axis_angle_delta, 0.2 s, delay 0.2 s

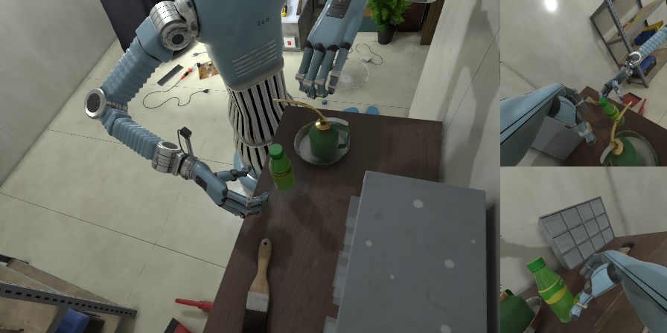R 484 -197 875, 0 90 -44, 100 0 0, 84, tips 16 38 127, 25 139 127, 6 139 127, -11 140 122, -28 142 107. L 455 27 1080, 0 0 -100, -50 86 0, 59, tips 17 -51 128, 25 -126 127, 6 -127 127, -11 -126 123, -27 -129 107. Camera 879 -224 1540, -56 5 -83, 42 88 -23

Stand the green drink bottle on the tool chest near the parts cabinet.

right position: 0.0 0.9 -0.1; rotation: 0.98 0.10 -0.15 0.1; gripper: 8.5; thumb: 0.0 0.0 0.0; index: 0.0 0.0 0.0; ring: 0.0 0.0 0.0; little: 0.0 0.0 0.0
left position: 0.0 0.0 0.0; gripper: 5.9; thumb: 0.0 0.0 0.0; index: 0.0 0.1 0.0; middle: 0.0 0.0 0.0; ring: 0.0 -0.1 0.0; little: 0.0 0.0 0.0
